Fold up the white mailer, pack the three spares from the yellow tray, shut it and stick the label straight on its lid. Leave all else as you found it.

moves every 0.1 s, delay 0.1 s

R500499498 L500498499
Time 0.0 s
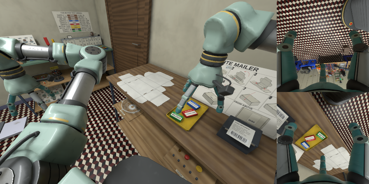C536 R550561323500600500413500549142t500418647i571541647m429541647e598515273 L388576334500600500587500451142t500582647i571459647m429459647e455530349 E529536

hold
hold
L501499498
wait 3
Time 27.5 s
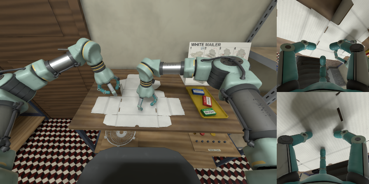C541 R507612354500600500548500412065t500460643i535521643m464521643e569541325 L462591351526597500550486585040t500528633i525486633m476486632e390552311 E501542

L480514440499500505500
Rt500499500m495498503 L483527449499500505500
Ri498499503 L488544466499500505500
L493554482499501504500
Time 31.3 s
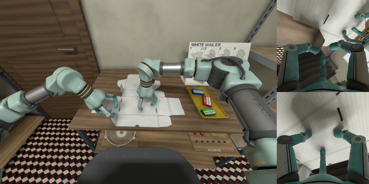C541 R507612355500600500548500412066t500459643i536520643m465520643e570541325 L470600330557582499543472586033t500528633i516490628m476486632e379572299 E501542

L536513499500500502500i507497504
L531518499501500504500i505497503
Rt500499500m492499503 L524522499500500504500i504498502
L517523500500500503500i503498501
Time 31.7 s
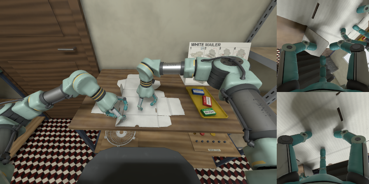C541 R507612355500600500548500412066t500459643i536521643m465520643e570541325 L481605329555584498544473586039t500528633i523486634m476486632e387575306 E501542

L510518500500500502500
L505511500i502499500
Rm491499503
L501503500500500500500
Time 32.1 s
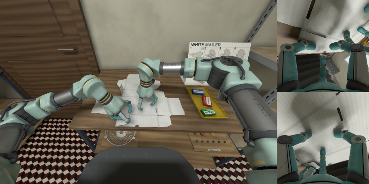C541 R507612355500600500548500412066t500459643i536520643m465520643e570541325 L484609330552585499545474586040t500528633i524485633m476486632e390576307 E501542

L498493500500500501500
L494481500500500503500
Ri498499502 L490470500500500505500
Rt500501500 L486464500500500507500i501500500
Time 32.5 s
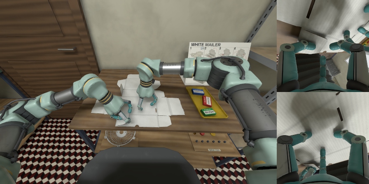C541 R507612355500600500548500412066t500459643i536521643m465520643e569541325 L483606329550587499545475585041t500528633i525485633m476486632e390572309 E501542

Rt500501500 L475458501500500511500
L466456501500500515500i499501499
Rm491499502 L471465501500500513500i498501499
L483480500
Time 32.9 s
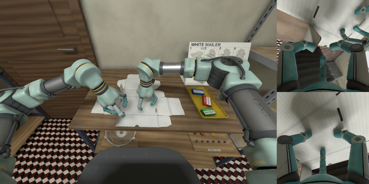C541 R507612355500600500548500412066t500459643i536521643m465520643e569541325 L474593330538592499548481586041t500528633i526486633m476486632e388558310 E501542

hold
hold
hold
Rm491499503
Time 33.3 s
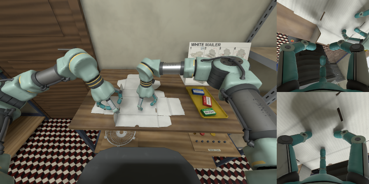C541 R507612355500600500548500412066t500459643i535521643m464521643e569541325 L471590330534594499549483585040t500528633i524486633m476486632e388556310 E501542

hold
L501499512500500504500t500506502i507496505m493496505
L503497534500500511500t500509508i511493511m489493511
L506496555500500518500t500511509
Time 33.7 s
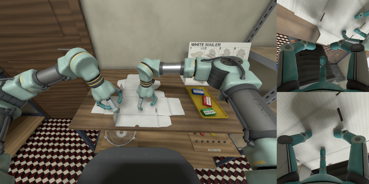C541 R508612355500600500548500412066t500459643i535521643m464521643e570541325 L472590333530595499550485585052t500533636i530483638m470483638e391553312 E501542

Rt500501500 L508495566501500522500
L507502566501500522500t500505503
L505516560501500519500t500502501
L503535547501500514500t500500499
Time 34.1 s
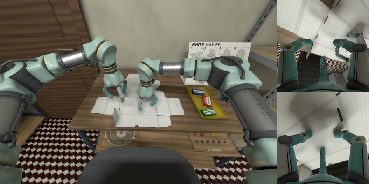C541 R507612354500600500548500412066t500460643i535521643m464521643e569541325 L473591354507600499552497585066t500541643i535479644m465479643e408542321 E501542

Ri499498502 L501552531t500501500
L500555517501500504500
L499546507t500501501
L500533502
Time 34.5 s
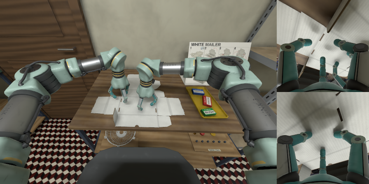C541 R507612354500600500548500412066t500460643i535521643m464521643e569540324 L473607362500600499552501585066t500541643i535479644m465479643e415549324 E501542

Ri500498502 L500524500
L500519500
Rt500501500 L500516500
Ri500499502 L500518500500500500500i500501500
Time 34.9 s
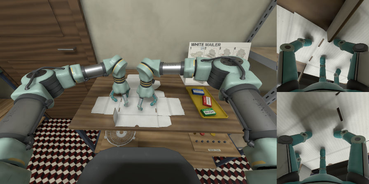C541 R507612355500600500548500412065t500460643i535520643m464520643e569541325 L473612363500600500552500585067t500541643i536479643m465479643e415552325 E501542

Rm491501503 Lm500501501
hold
hold
R500505500t500502497i496499496m499499497 Li499502502m499502502
R502493500t500507494i489495490m509495490 Lm499503502
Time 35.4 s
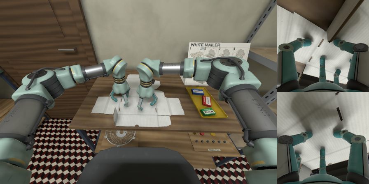C541 R507612355500600500548500412064t500460643i536519643m465519643e569541326 L474612364501600501552499586067t500540643i536478642m465478642e415553325 E501542

R512478502t500511490m511495490 Li499503502
R524462506501500502500t500511495i495498500m507498499 Lt500502501
R535463516500500504500t500511495i487492496m515492496 Li499504503m499504503
R542475527500500506500t500493503i500500498m500500498 Li499505503m499505503
